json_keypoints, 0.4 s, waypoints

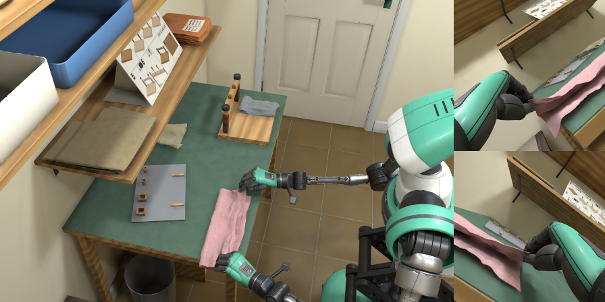R 622 -112 50, 75 17 -64, 62 14 77, 0, tips 13 44 125, 21 51 126, 4 48 126, -13 47 121, -28 49 110. L 609 222 54, 71 -28 -64, -59 26 -77, 0, tips 12 -44 124, 20 -51 126, 3 -49 125, -12 -47 122, -27 -49 109. Base. Camera 395 999 1286, 19 -71 -67, -97 -26 0
{"right": {"points": [532.4, -132.3, 127.1, 616.2, -113.0, 42.7, 628.7, -110.3, 58.1], "thumb": [13.4, 43.6, 124.6], "index": [21.0, 51.4, 125.9], "middle": [4.4, 48.2, 126.0], "ring": [-12.8, 46.7, 121.5], "little": [-28.0, 49.3, 109.7]}, "left": {"points": [523.1, 255.8, 131.1, 602.9, 225.0, 46.4, 614.7, 219.8, 61.8], "thumb": [12.4, -44.0, 124.2], "index": [20.1, -50.8, 125.6], "middle": [3.3, -49.5, 125.1], "ring": [-12.3, -47.0, 121.7], "little": [-27.1, -48.7, 109.5]}, "base": [0.0, 0.0, 0.000]}

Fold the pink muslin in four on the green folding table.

{"right": {"points": [514.4, -133.0, 112.9, 598.2, -113.6, 28.6, 610.6, -110.8, 44.0], "thumb": [16.9, 63.5, 115.9], "index": [19.8, 39.1, 121.1], "middle": [4.4, 41.9, 123.0], "ring": [-12.7, 47.4, 121.5], "little": [-27.8, 49.7, 109.6]}, "left": {"points": [504.3, 254.9, 115.4, 584.3, 223.3, 31.0, 596.0, 218.3, 46.4], "thumb": [17.3, -63.1, 115.8], "index": [19.5, -37.0, 119.6], "middle": [4.1, -44.5, 122.6], "ring": [-12.3, -46.9, 121.7], "little": [-27.0, -48.7, 109.5]}, "base": [0.0, 0.1, 0.000]}
